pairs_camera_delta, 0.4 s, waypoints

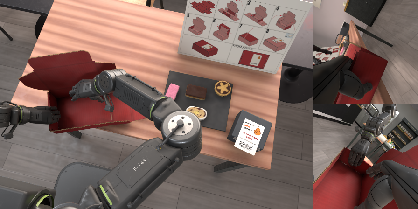R -249 -18 943, -13 28 95, -99 -8 -11, 81, tips 13 -10 103, 18 90 104, 3 89 105, -10 90 103, -24 87 86. L -403 50 1016, 8 -4 100, -99 -11 7, 3, tips 13 -35 102, 16 -52 104, 4 -49 104, -10 -47 100, -21 -49 91. Base. Camera 1812, -1 -30 -95

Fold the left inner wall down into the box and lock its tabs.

R: position x=+0 y=+0 z=+0 grip=-1 thumb thumb_x=+0 thumb_y=-1 thumb_z=+0 index index_x=+0 index_y=+0 index_z=+0 middle middle_x=+1 middle_y=+1 middle_z=+0 ring ring_x=+0 ring_y=+0 ring_z=+0 little little_x=+0 little_y=+1 little_z=+0 | L: position x=+0 y=+0 z=+2 rotation rx=+0.0 ry=+0.1 rz=-0.1 grip=-3 thumb thumb_x=+4 thumb_y=-31 thumb_z=-20 index index_x=+2 index_y=+23 index_z=-11 middle middle_x=+1 middle_y=+12 middle_z=-6 ring ring_x=+0 ring_y=+4 ring_z=-2 little little_x=-2 little_y=+1 little_z=+0 | base forward=+0 left=+0 turn_left=+0.0
